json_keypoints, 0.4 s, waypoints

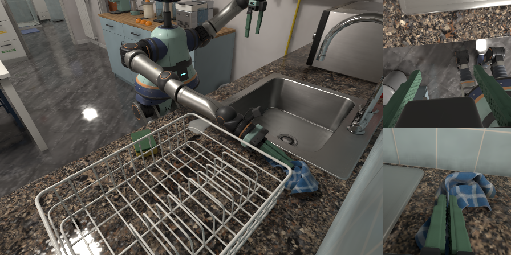R 846 -233 932, 95 8 -29, 8 -100 -2, 3. L 372 250 1118, -1 0 -100, 0 -100 0, 80. Camera 957 -718 1380, -58 55 -61, 69 72 -1
{"right": {"points": [731.0, -243.2, 966.3, 844.6, -221.7, 932.1, 846.5, -245.0, 931.8]}, "left": {"points": [373.6, 250.4, 1238.3, 372.1, 200.2, 1118.4, 372.2, 300.2, 1118.2]}}

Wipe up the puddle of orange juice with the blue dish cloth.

{"right": {"points": [731.4, -243.7, 966.9, 845.1, -221.8, 932.8, 847.0, -247.4, 932.4]}, "left": {"points": [371.9, 249.7, 1238.8, 372.0, 199.8, 1118.8, 372.1, 299.8, 1118.8]}}
